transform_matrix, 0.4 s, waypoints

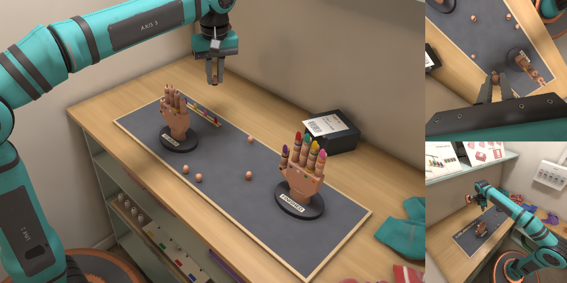R 602 126 1089, 0 -1 -100, -98 21 0, 17. Camera 224 -632 1604, 33 68 -66, 90 -44 0
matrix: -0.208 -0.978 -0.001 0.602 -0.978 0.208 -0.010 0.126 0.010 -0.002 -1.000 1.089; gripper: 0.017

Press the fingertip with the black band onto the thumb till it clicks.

matrix: 0.484 -0.875 -0.005 0.520 -0.875 -0.484 -0.004 0.219 0.001 0.006 -1.000 1.087; gripper: 0.000
